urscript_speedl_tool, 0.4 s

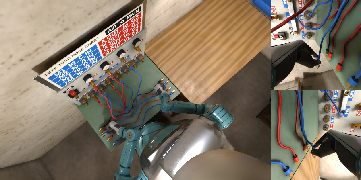R 203 1177 332, 48 71 52, -73 -2 69, 0, tips 15 38 125, 17 56 126, 6 45 63. L -182 1162 11, -60 70 -37, 57 6 -82, 0, tips 14 -37 125, 16 -55 126, 7 -45 63. Base. Camera 2104, 0 97 25, 100 0 0

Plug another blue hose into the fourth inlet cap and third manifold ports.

speedl(in_tool([-0.063, 0.083, -0.078, -0.48, 0.02, -0.50]), a=5) # right
rq_move(255) # right
set_thumb([0.000, 0.000, 0.000]) # right
set_index([0.000, 0.000, 0.000]) # right
set_middle([0.000, 0.000, 0.000]) # right
speedl(in_tool([-0.148, -0.083, -0.141, 0.14, 0.02, 0.17]), a=5) # left
rq_move(255) # left
set_thumb([0.002, -0.012, -0.005]) # left
set_index([0.002, 0.011, -0.005]) # left
set_middle([0.000, 0.000, 0.000]) # left
set_base([0.000, 0.000, 0.000])
